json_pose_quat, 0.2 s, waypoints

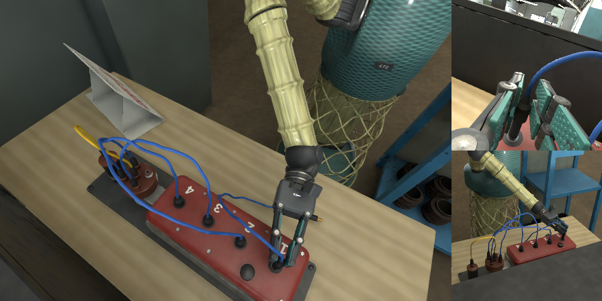R 975 -205 1058, 99 3 -13, 3 -100 0, 20. Camera 1123 -275 1566, -55 -20 -81, -35 94 1
{"arm": {"position": [0.975, -0.205, 1.058], "rotation": [0.009, -0.752, -0.010, -0.658], "gripper": 0.020}}

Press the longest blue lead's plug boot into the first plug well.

{"arm": {"position": [0.974, -0.204, 1.052], "gripper": 0.010}}
